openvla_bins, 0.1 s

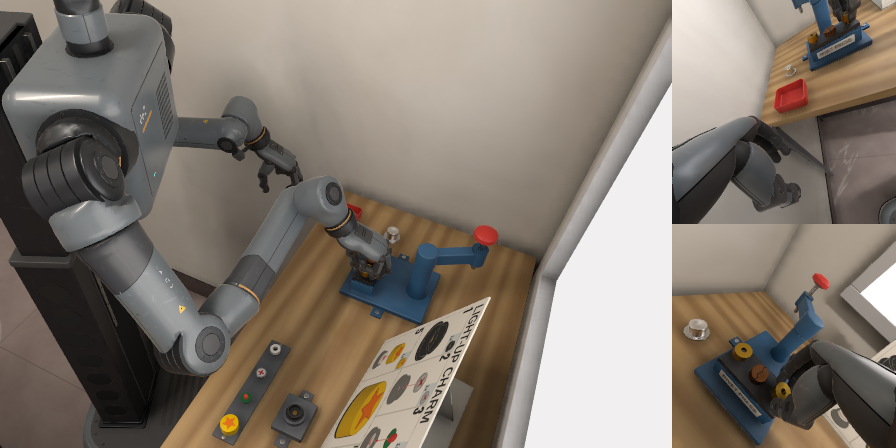R 64 94 1116, -6 70 71, 98 19 -11, 17, tips 18 30 123, 25 66 125, 6 63 124, -13 40 64. L -146 -89 1325, -17 70 69, -98 -7 -17, 40, tips 17 -18 123, 26 -75 124, 6 -75 125, -13 -40 67. Base. Camera 932, 6 -70 -71

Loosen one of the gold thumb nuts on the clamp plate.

128 128 128 131 96 95 5 128 130 127 128 127 127 128 127 128 128 128 127 128 128 128 128 128 128 108 128 128 128 128 128 128 128 128 128 128 128 128 128 128 128
